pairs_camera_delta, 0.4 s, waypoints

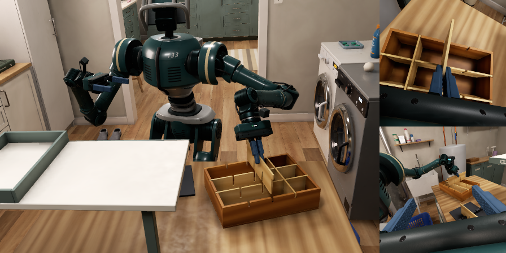R -278 -159 1392, 92 18 -34, -38 35 -85, 110. L 222 106 1152, 18 96 -20, -98 15 -16, 4. Base. Camera 1632, -7 -89 -44

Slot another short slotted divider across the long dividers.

L: position x=+2 y=+19 z=+8 rotation rx=+2.1 ry=-1.0 rz=-0.1 grip=-4
